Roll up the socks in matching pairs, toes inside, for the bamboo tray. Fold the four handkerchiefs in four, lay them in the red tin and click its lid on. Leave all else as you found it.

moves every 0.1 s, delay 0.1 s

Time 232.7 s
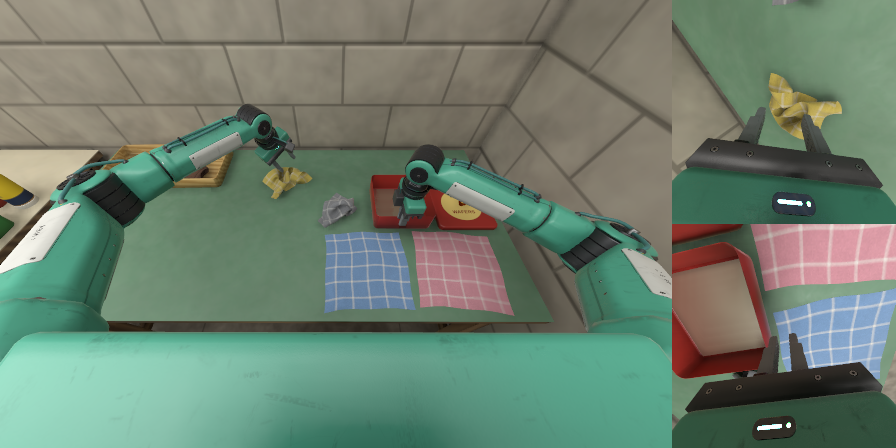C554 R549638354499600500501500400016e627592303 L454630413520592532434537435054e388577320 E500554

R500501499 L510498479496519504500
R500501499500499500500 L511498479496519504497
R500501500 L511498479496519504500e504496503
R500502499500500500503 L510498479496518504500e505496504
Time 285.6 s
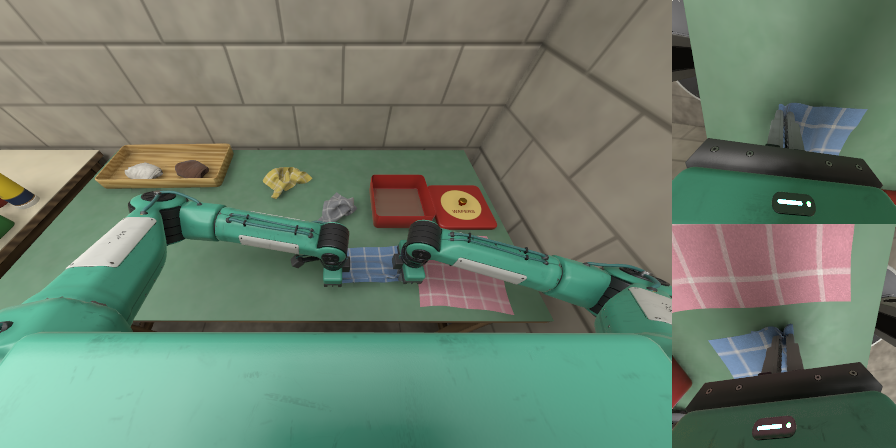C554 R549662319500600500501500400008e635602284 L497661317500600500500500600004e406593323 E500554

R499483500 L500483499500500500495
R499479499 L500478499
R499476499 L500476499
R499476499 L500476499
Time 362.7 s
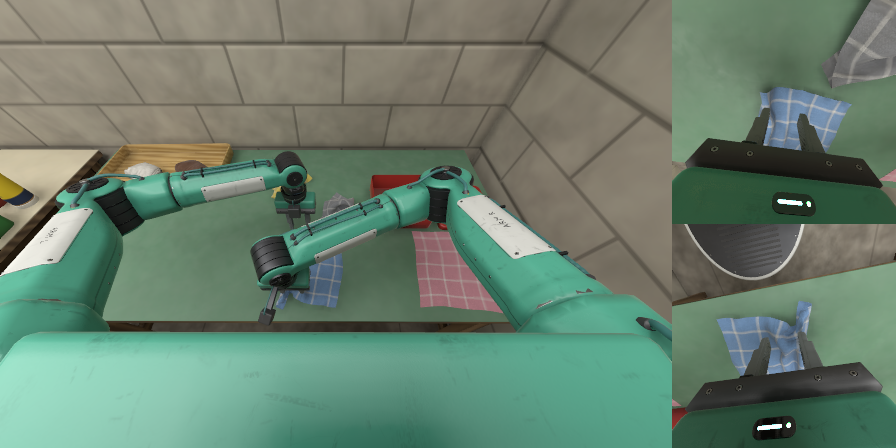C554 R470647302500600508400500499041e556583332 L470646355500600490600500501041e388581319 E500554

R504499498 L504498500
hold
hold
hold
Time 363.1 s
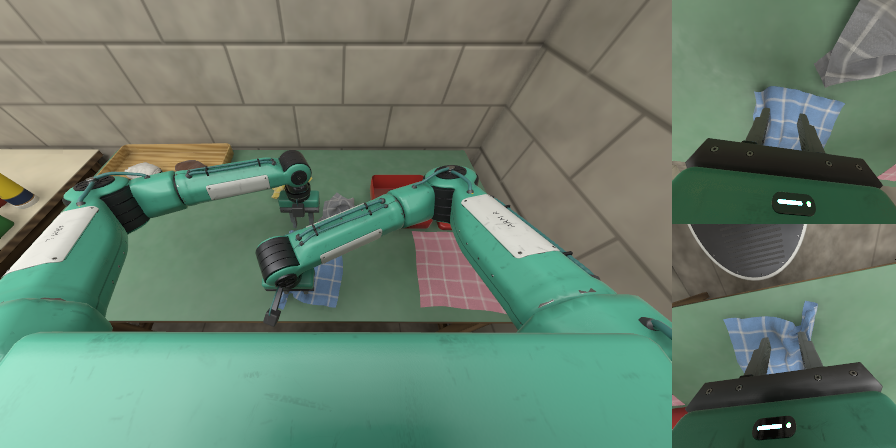C554 R473647302500600508400500499041e559583332 L473645356500600490600500501041e390581320 E500554

hold
R501504501500502501500 L501505498500499500500
R501510502500504501500 L501511498
R502516504500506500500 L502516498501499500500
R502519506500507500500 L502519498502499500500e503505500
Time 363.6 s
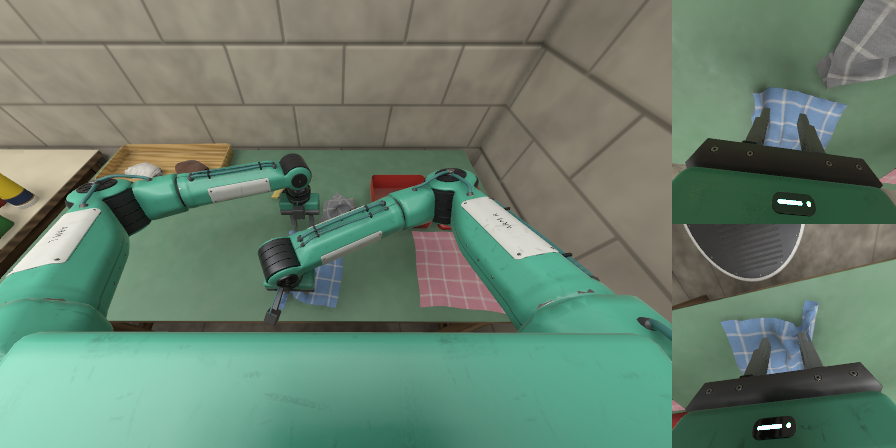C554 R473650302500600508400500503041e559585332 L473648355500600490600500502041e391582320 E500554

R503520506500508500500 L501521498502498500500e503507499
R503519505500507500500 L502519498
R502516503499506501500 L501516498501499500500
R501512502500504501500 L501511498
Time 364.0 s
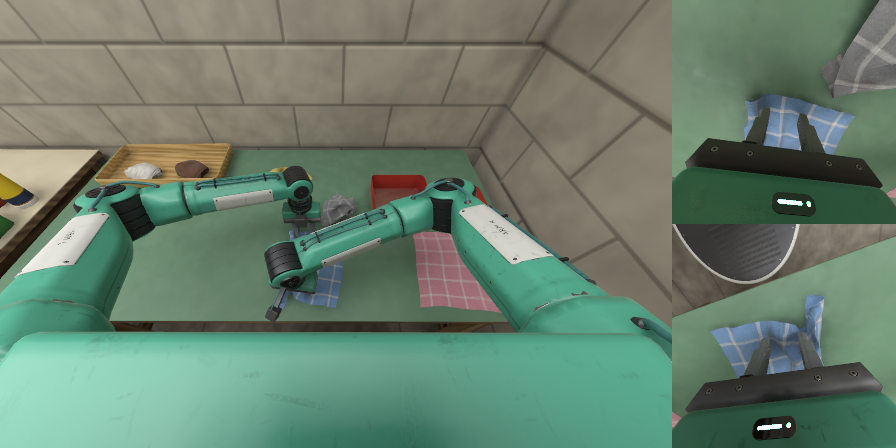C554 R474658305501600507401500513041e561590330 L473657355500600492600500504041e391585319 E500554

R501506501500502500500 L501505499
R500501500500501500500 L501501499
hold
R501499499
hold
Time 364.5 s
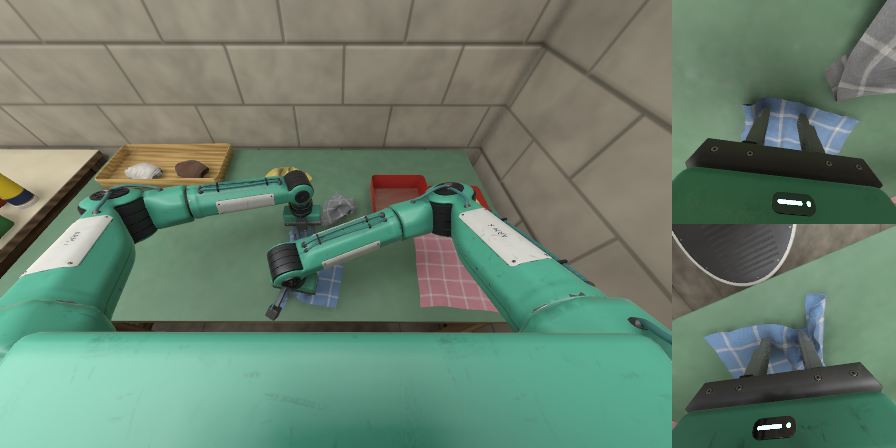C554 R474661306501600507401500517041e561592329 L473659355500600493600500504041e392587318 E500554

hold
R499502499 L500501499
R498504498 L500503499
hold
hold
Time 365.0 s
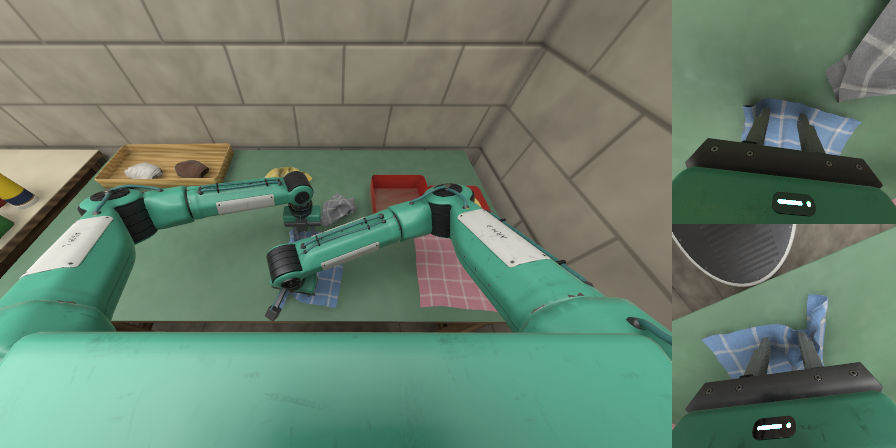C554 R473662305501600507401500517041e561593329 L473660355500600493600500504041e392587318 E500554

hold
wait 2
R500500499 L501500500
R500501499 L501501499
R501502499 L500503499
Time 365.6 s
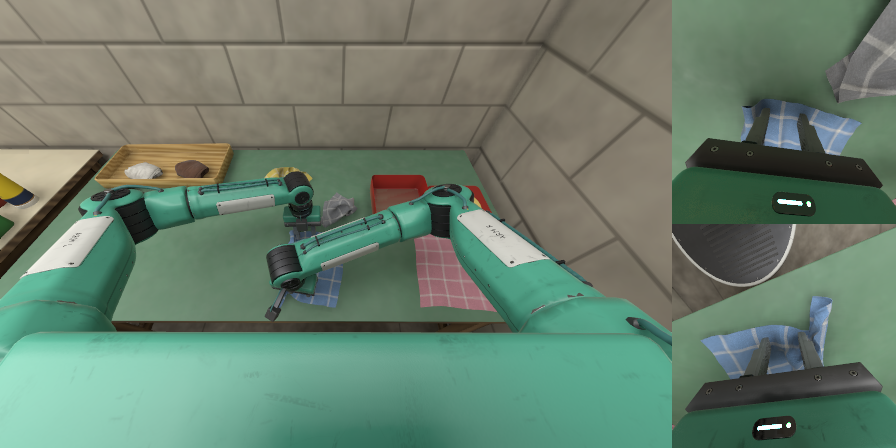C554 R473662305501600507401500517041e561593329 L473661355500600493600500504041e392587318 E500554

R501502500 L500503499
R501503500500500499500 L500503499
hold
R501502500500500500496 L500503499500500500496
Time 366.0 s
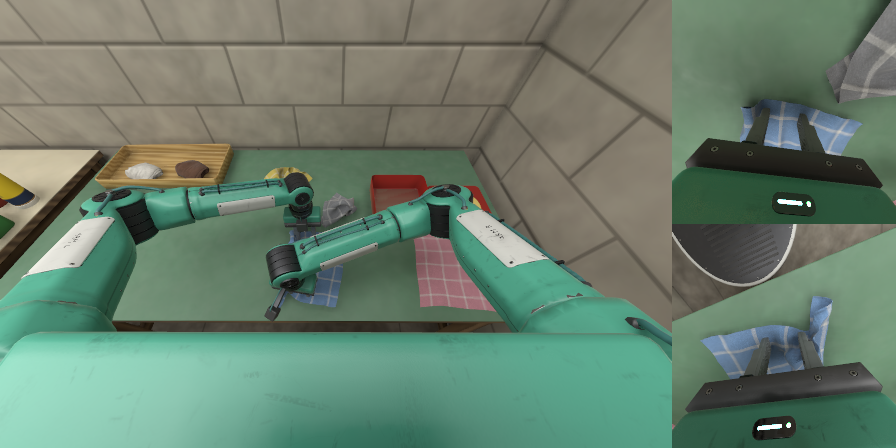C554 R473662306501600507401500516041e560593329 L473661355500600493600500504041e392588319 E500554

hold
hold
L500502499500500500497
R501502499500500500495 L500502499500500500495
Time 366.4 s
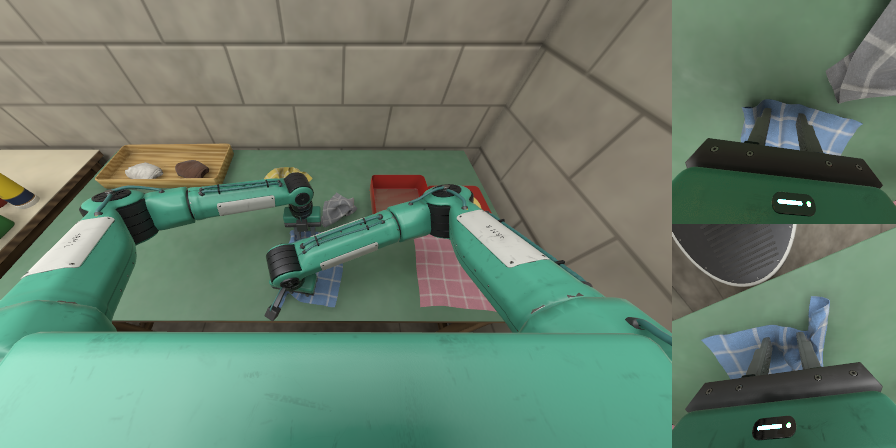C554 R473662306501600507401500516037e560593329 L473661355500600493600500504035e392588319 E500554

hold
L500502499500500500497
hold
R501502499500500500495 L500502499499500500497
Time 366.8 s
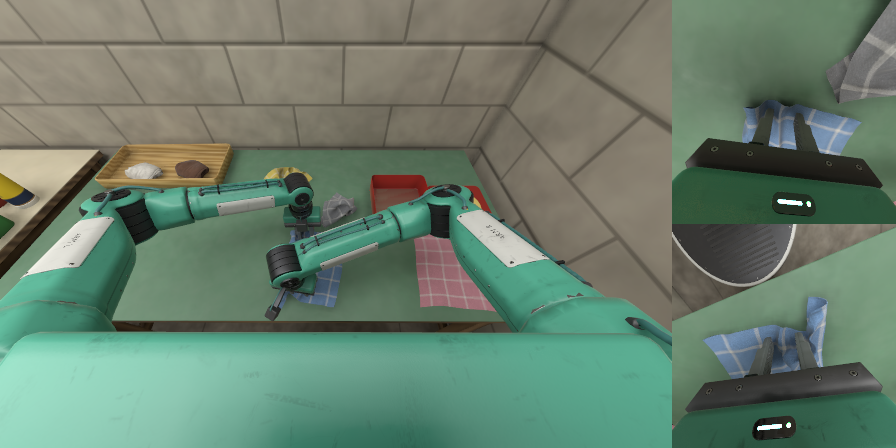C554 R473662306501600507401500516032e561593329 L473661355501600494600500504030e392588318 E500554

hold
R501502499500500500497 L501502499500500500497
hold
R501502499500500500497 L500502498500500500497
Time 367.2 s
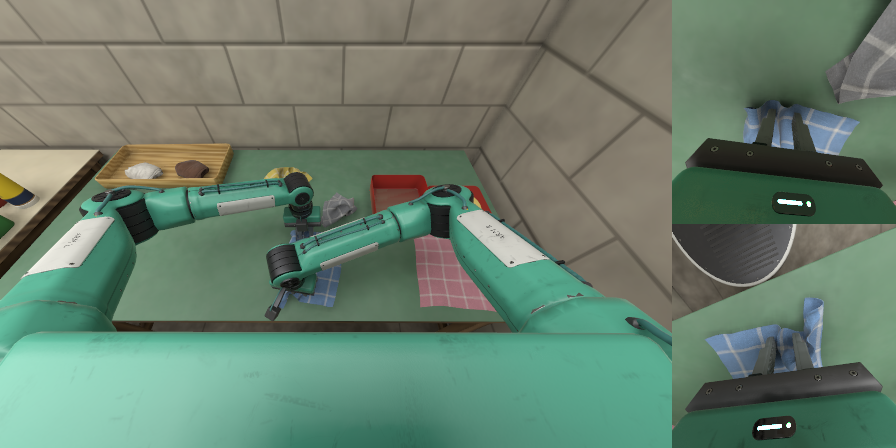C554 R473662306501600507401500516025e561593329 L473661355500600493600500504025e392588318 E500554

hold
hold
hold
R501502499500500500495 L500503499500500500495
hold
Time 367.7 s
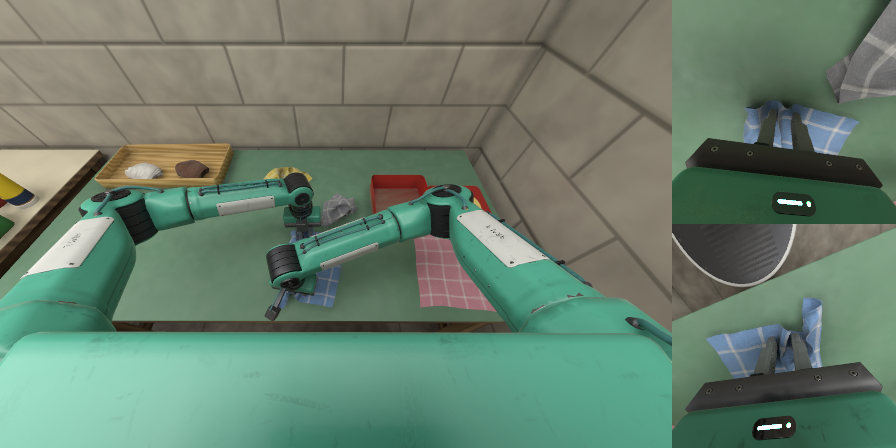C554 R473662306501600506401500516018e561593329 L473661355501600494600500504017e392588318 E500554

R501502499500500499497 L500502499
hold
R501502500500500500497 L500502499499500500495
hold
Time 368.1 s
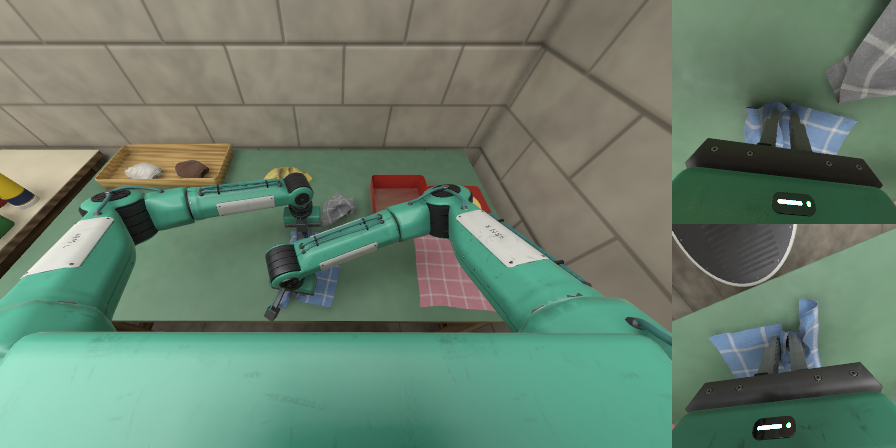C554 R473662306501600507401500516012e560593329 L473661355501600494600500504013e392588318 E500554

R502502499
hold
R502502499501500500494 L501502498500500500494
R502503499501500500494 L501503498500500500494
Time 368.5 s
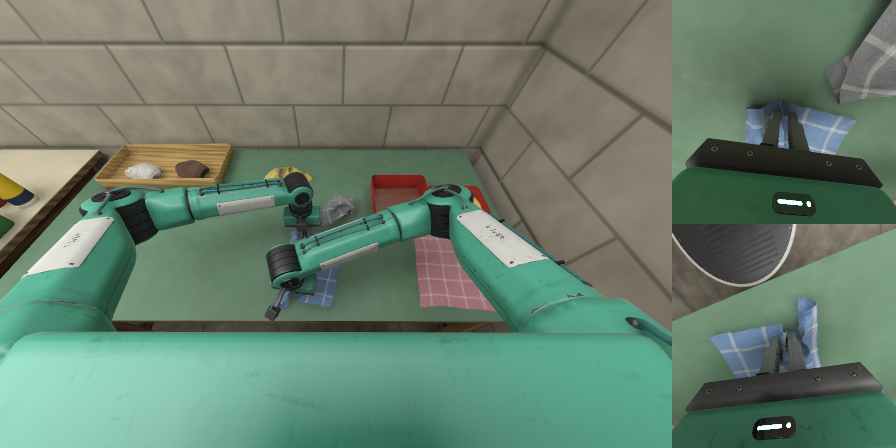C554 R473662306501600507401500516005e561593329 L473661355501600493600500504007e392588318 E500554

R502502499500500499500
L500502499
hold
hold
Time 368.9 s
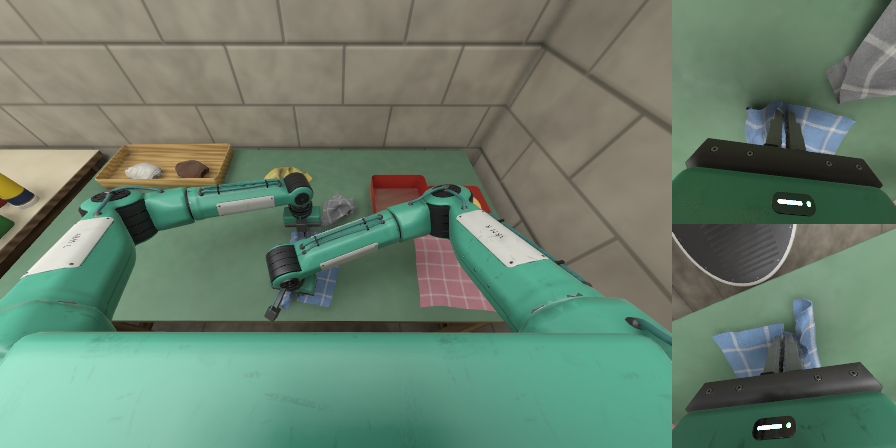C554 R473662306501600507401500516004e560593329 L473661355501600493600499504005e392588318 E500554

L501502498
hold
R501503500
hold
R502502499
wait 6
L501503499
hold
R501503500
L501502499
hold
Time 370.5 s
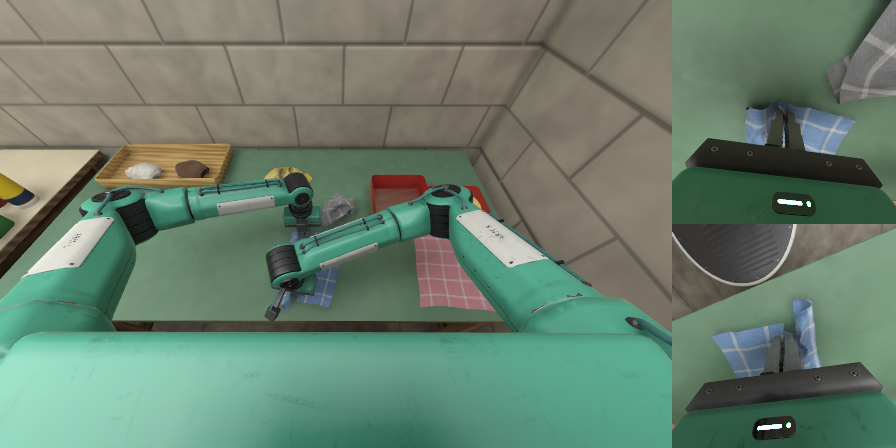C554 R473662306501600507401500516004e560593329 L473661355501600493600500504005e392588319 E500554

R502502499
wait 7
R501503500
hold
R502502499
hold
hold
hold
hold
hold
R501503500
hold
R502502499
L500503499
hold
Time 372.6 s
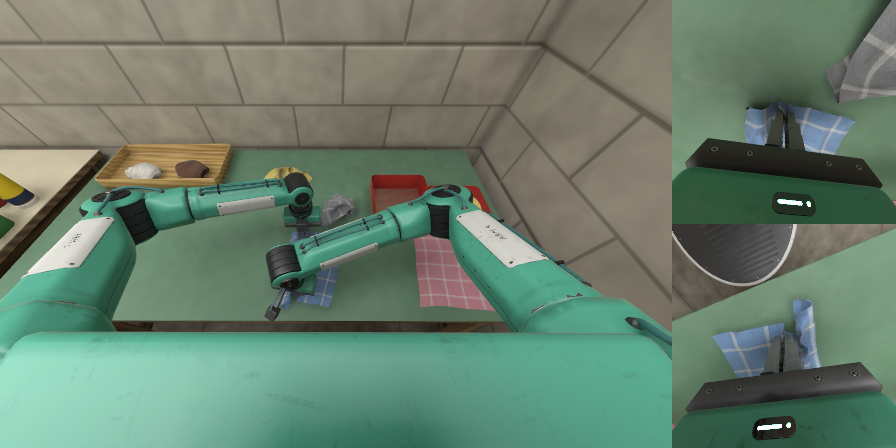C554 R473662306501600507401500516004e560593329 L473661355501600493600500504005e392588318 E500554

hold
L500502499
hold
R501503500
hold
R502502499
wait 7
R502498499500497500500 L502498499
R504494499500494500500 L502494499500501501500
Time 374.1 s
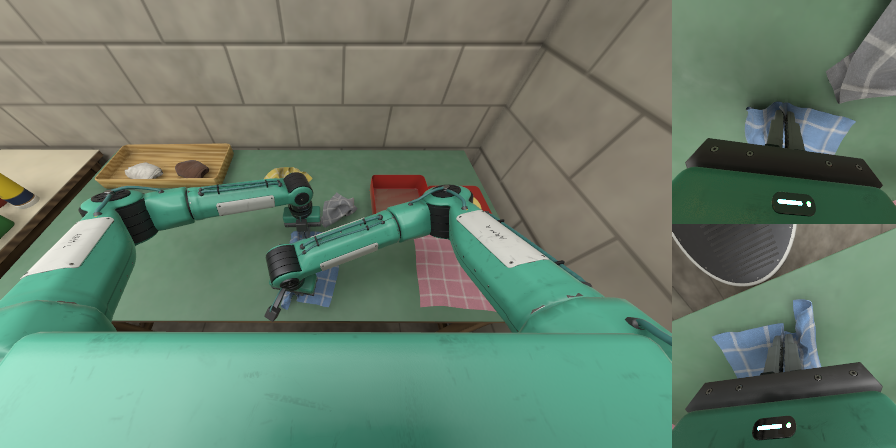C554 R473662306501600507401500516004e560593329 L473661355501600493600500504004e392588318 E500554

R505488499500492500495 L504487499500502501495
R505484498500491500500 L505483498
R506482498500492500500 L505481498500501500500
R507481499500494500500 L506480499500501500500
